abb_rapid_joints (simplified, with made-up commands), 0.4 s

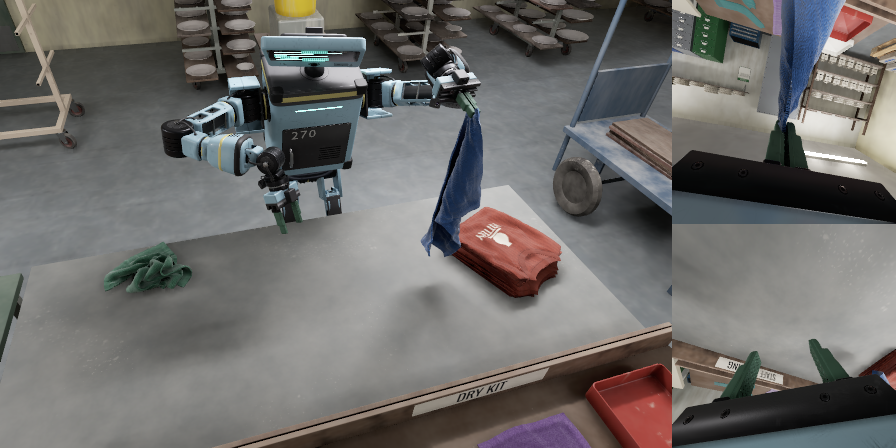R joints 117 48 -97 110 80 -68 20, 533 -184 1061, 39 18 -90, -68 72 -15, 68. L joints 127 39 -67 85 46 -75 46, 660 276 1455, 96 8 -25, -9 100 0, 3. Torso joints 476. Base. Camera 1593 -355 2004, -72 21 -66, 26 96 3
T_ROB_R: MoveAbsJ [116.8,47.7,-96.9,109.7,80.3,-67.9,19.9], v10, fine, tool0;
T_ROB_R: g_MoveTo 67.6;
T_ROB_L: MoveAbsJ [126.7,38.9,-66.9,84.7,46.0,-75.3,45.7], v10, fine, tool0;
T_ROB_L: g_MoveTo 2.7;
Set_torso [476.4];
Set_base [0.0,0.0,0.0];

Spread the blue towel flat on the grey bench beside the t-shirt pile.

T_ROB_R: MoveAbsJ [114.8,52.1,-95.7,113.3,79.2,-62.5,18.2], v50, fine, tool0;
T_ROB_R: g_MoveTo 66.2;
T_ROB_L: MoveAbsJ [126.3,39.0,-65.9,87.4,47.1,-75.4,45.9], v50, fine, tool0;
T_ROB_L: g_MoveTo 0.4;
